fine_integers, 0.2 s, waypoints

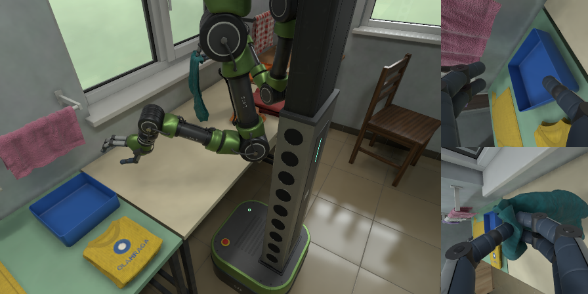R 484 -158 538, 50 64 -58, -1 -67 -75, 0, tips 0 -8 142, 12 9 145, -12 9 144. L 415 434 376, 78 45 -44, -29 -37 -88, 70, tips 0 44 146, 12 -44 147, -12 -43 147. Base. Camera -327 809 979, 46 -63 -62, -82 -57 -3
48359,-15836,53834,-22368,2760,-5996,17,0,-809,14173,1151,926,14462,-1151,910,14423,41499,43448,37643,-19143,8968,-7585,7040,0,4411,14573,1151,-4351,14681,-1151,-4326,14656,0,0,0

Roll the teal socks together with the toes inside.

48400,-15916,53810,-22360,2759,-5996,0,0,948,13221,1151,-654,13751,-1152,-551,13790,41453,43479,37700,-19188,9017,-7582,7063,0,4394,14534,1151,-4378,14674,-1151,-4369,14664,10,-24,2
